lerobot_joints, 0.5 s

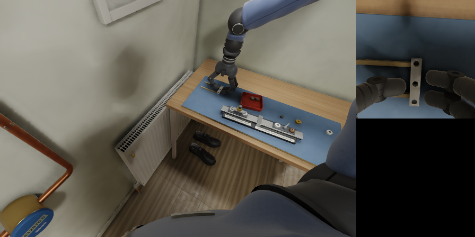R joints -49 137 24 109 -47 16 -78, 721 -424 26, 0 0 -100, -73 -68 0, 25, tips 0 -24 159, 15 23 160, -15 23 160. Torso joints 536. Base. Camera 143 -15 606, 60 -17 -78, -26 -96 1
{"j1.pos": -49.0, "j2.pos": 136.6, "j3.pos": 23.6, "j4.pos": 109.5, "j5.pos": -47.3, "j6.pos": 15.8, "j7.pos": -77.8, "grip.pos": 16, "thumb_x.pos": 0.0, "thumb_y.pos": -24.4, "thumb_z.pos": 158.6, "index_x.pos": 15.2, "index_y.pos": 22.6, "index_z.pos": 160.4, "middle_x.pos": -15.2, "middle_y.pos": 22.7, "middle_z.pos": 160.3, "t1.pos": 535.6, "forward.pos": 0.0, "left.pos": 0.0, "turn_left.pos": 0.0}

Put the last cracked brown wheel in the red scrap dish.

{"j1.pos": -37.7, "j2.pos": 132.7, "j3.pos": 19.7, "j4.pos": 115.6, "j5.pos": -51.8, "j6.pos": 18.3, "j7.pos": -88.1, "grip.pos": 16, "thumb_x.pos": 0.0, "thumb_y.pos": -24.2, "thumb_z.pos": 158.6, "index_x.pos": 15.2, "index_y.pos": 22.6, "index_z.pos": 160.3, "middle_x.pos": -15.2, "middle_y.pos": 22.9, "middle_z.pos": 160.2, "t1.pos": 535.4, "forward.pos": 0.0, "left.pos": -0.1, "turn_left.pos": 0.0}
